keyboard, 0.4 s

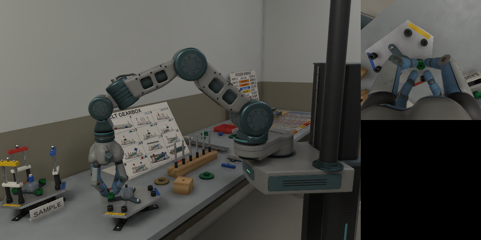R -239 393 819, 0 100 0, -90 0 43, 27, tips 0 -23 157, 23 0 157, 0 23 157, -23 0 158. Base. Camera 492, -1 22 98, 100 4 0

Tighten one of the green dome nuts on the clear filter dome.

> e1 x6 thumb 0 3 1 index -5 0 0 middle 0 -4 1 ring 5 0 0
